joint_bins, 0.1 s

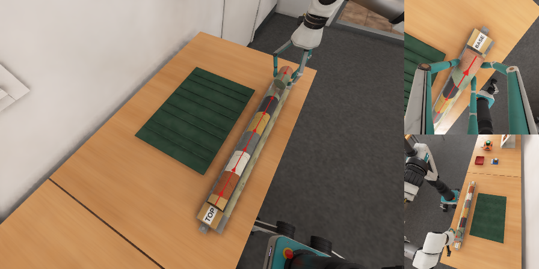R joints 130 104 -109 100 -96 103 4, 366 -577 83, 0 0 -100, -99 13 0, 50, tips 0 -40 201, 22 18 200, -20 18 200. Torso joints 231. Base. Camera 445 49 584, 21 -46 -86, -92 -39 -1

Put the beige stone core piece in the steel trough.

127 128 125 128 128 124 129 51 128 128 128 128 128 128 128 128 128 128 128 128 128
